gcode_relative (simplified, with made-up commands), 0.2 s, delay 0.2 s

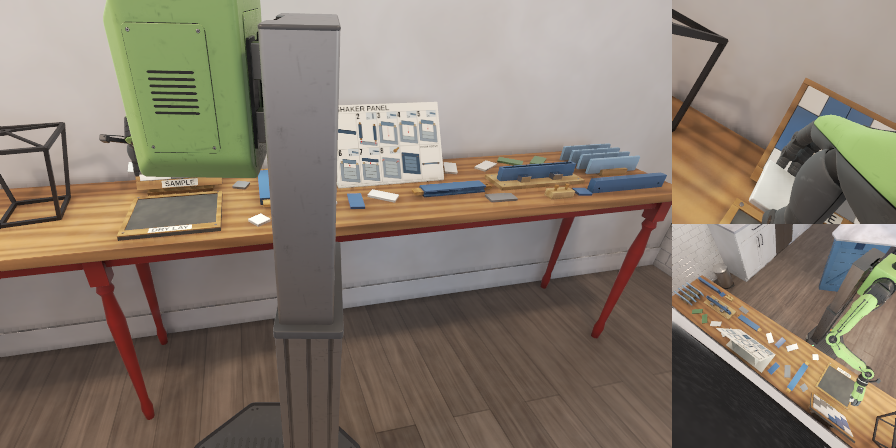R 447 -566 150, 25 -19 -95, 28 -92 26, 45, tips 15 16 124, 24 76 125, 6 76 125, -10 43 56. Base. Camera -144 585 628, -2 -86 -51, -100 1 2

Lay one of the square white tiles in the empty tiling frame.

G91 G1 X3.3 Y-2.3 Z-36.0 A3.4 B5.5 C-1.3 S30.4
M100 (thumb) -1.0 0.9 0.1
